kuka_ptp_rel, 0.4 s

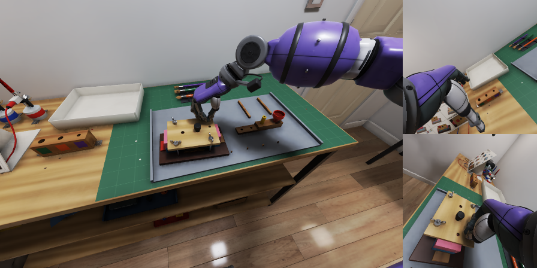R joints 126 52 -99 101 111 -51 -31, 517 -118 102, 0 1 -100, 30 95 1, 0, tips 11 37 124, 20 41 121, 4 59 125, -13 61 124. L joints 140 75 -71 106 87 -94 30, 476 352 328, 0 0 -100, -100 0 0, 96, tips 15 12 123, 21 -106 124, 4 -106 125, -13 -107 122. Torso joints 381. Base. Head -14 48. Camera 177 -19 419, 65 -16 -74, -24 -97 0

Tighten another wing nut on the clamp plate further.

R: PTP_REL {A1 -0.01, A2 0.04, A3 0.01, A4 0.00, A5 0.02, A6 0.00, A7 -0.05}
R: GRIP(3.5)
R: SET_thumb({thumb_x -1.8, thumb_y -13.0, thumb_z 3.4})
R: SET_index({index_x 0.9, index_y 1.3, index_z -1.0})
R: SET_middle({middle_x -0.1, middle_y 5.8, middle_z 0.9})
R: SET_ring({ring_x -0.2, ring_y 6.6, ring_z 1.2})
L: PTP_REL {A1 0.01, A2 -0.04, A3 0.00, A4 0.03, A5 -0.01, A6 -0.03, A7 0.05}
